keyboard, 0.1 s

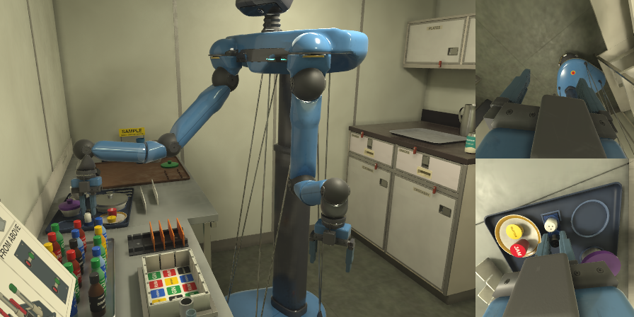R -538 523 1208, 3 98 -17, -99 0 -17, 21. L 268 580 956, 0 100 0, -88 0 47, 94. Base. Camera 1445, 0 26 96, 100 1 0

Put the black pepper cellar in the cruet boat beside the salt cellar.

R> f1 z10
